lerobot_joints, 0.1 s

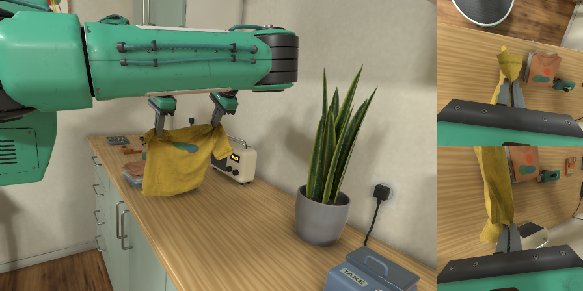R joints 97 9 -94 74 -70 64 -118, 644 134 283, 0 46 -89, 0 89 46, 2. L joints 118 34 -115 125 103 -81 84, 441 155 254, 0 19 -98, 0 98 19, 4. Torso joints 730. Camera 135 -647 436, 55 80 -25, 83 -55 8
{"right_j1.pos": 96.7, "right_j2.pos": 8.7, "right_j3.pos": -93.9, "right_j4.pos": 74.2, "right_j5.pos": -70.3, "right_j6.pos": 64.3, "right_j7.pos": -118.0, "right_grip.pos": 2, "left_j1.pos": 117.9, "left_j2.pos": 33.9, "left_j3.pos": -115.4, "left_j4.pos": 125.0, "left_j5.pos": 103.2, "left_j6.pos": -81.4, "left_j7.pos": 83.7, "left_grip.pos": 4, "t1.pos": 729.5}

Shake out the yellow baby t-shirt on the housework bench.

{"right_j1.pos": 95.7, "right_j2.pos": 11.8, "right_j3.pos": -95.7, "right_j4.pos": 77.0, "right_j5.pos": -71.7, "right_j6.pos": 64.1, "right_j7.pos": -118.4, "right_grip.pos": 0, "left_j1.pos": 115.9, "left_j2.pos": 28.5, "left_j3.pos": -116.4, "left_j4.pos": 123.5, "left_j5.pos": 101.9, "left_j6.pos": -78.5, "left_j7.pos": 87.4, "left_grip.pos": 1, "t1.pos": 728.9}
